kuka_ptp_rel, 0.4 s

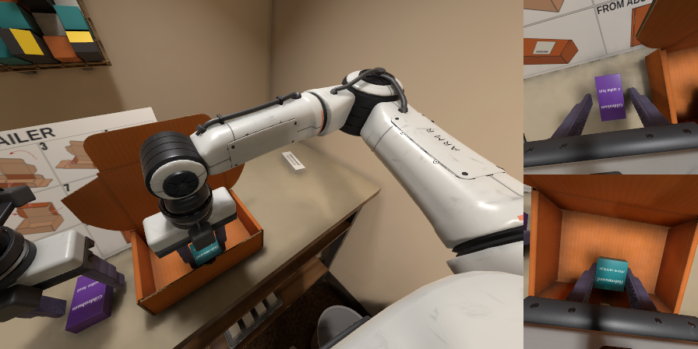R joints 104 18 -95 114 94 -84 87, 374 -16 847, 14 1 -99, 14 -99 1, 53. L joints 117 51 -112 128 -87 78 -101, 391 196 847, 18 2 -98, 6 -100 -1, 78. Torso joints 237. Base. Camera 148 -38 1218, 71 -34 -62, -44 -90 0

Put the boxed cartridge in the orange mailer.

R: PTP_REL {A1 -0.72, A2 -0.03, A3 -0.64, A4 0.11, A5 -0.96, A6 0.58, A7 0.18}
R: GRIP(39.5)
L: PTP_REL {A1 -1.01, A2 -0.15, A3 -0.54, A4 0.09, A5 -1.31, A6 -0.68, A7 0.45}
